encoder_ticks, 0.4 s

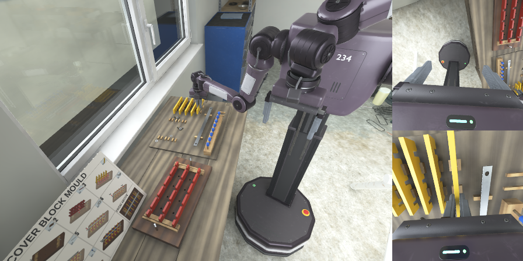R joints -3 9 102 83 13 -93 45, -37 -643 69, 0 0 -100, -34 94 0, 8. L joints 159 4 -126 110 -34 55 -158, 375 -24 479, 0 0 -100, 0 -100 0, 110. Torso joints 854. Base. Camera 854 46 854, -58 -47 -66, -60 80 -5
2018,2156,3210,2992,2192,992,2563,8,3856,2090,612,3301,1657,2673,253,110,854,0,0,2048

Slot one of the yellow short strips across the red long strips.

2035,2065,3125,3169,2104,909,2644,0,3856,2089,612,3301,1657,2672,253,110,854,0,0,2048
